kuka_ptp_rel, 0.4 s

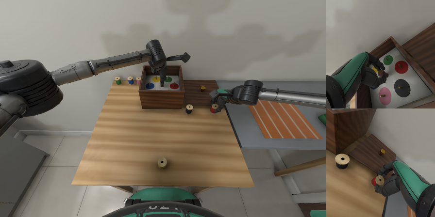R joints 99 66 -117 113 43 -47 71, 507 -257 37, -1 1 -100, 100 -1 -1, 28, tips 15 25 124, 24 68 125, 6 69 125, -10 40 66, -22 38 59. L joints 87 18 -89 77 47 -67 67, 628 1 106, 2 -2 -100, -100 2 -2, 18, tips 15 -27 124, 23 -58 125, 6 -62 125, -10 -43 56, -22 -42 51. Torso joints 254. Base. Head 0 45. Camera 129 0 500, 62 0 -78, 0 -100 0

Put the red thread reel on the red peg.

R: PTP_REL {A1 0.00, A2 0.05, A3 -0.01, A4 0.06, A5 -0.04, A6 -0.01, A7 0.02}
R: GRIP(10.2)
R: SET_thumb({thumb_x 1.3, thumb_y 16.1, thumb_z -3.8})
R: SET_index({index_x -0.9, index_y -6.8, index_z -1.0})
R: SET_middle({middle_x 0.0, middle_y -6.4, middle_z -2.1})
R: SET_ring({ring_x 0.0, ring_y 0.0, ring_z -4.7})
R: SET_little({little_x 0.8, little_y 1.0, little_z -3.0})
L: PTP_REL {A1 0.01, A2 0.02, A3 -0.01, A4 0.08, A5 -0.02, A6 -0.03, A7 0.05}
L: GRIP(33.7)
L: SET_thumb({thumb_x 0.0, thumb_y 8.8, thumb_z 0.1})
L: SET_index({index_x 0.1, index_y -12.3, index_z 0.1})
L: SET_middle({middle_x 0.0, middle_y -9.5, middle_z 0.1})
L: SET_ring({ring_x 0.2, ring_y 1.4, ring_z 1.7})
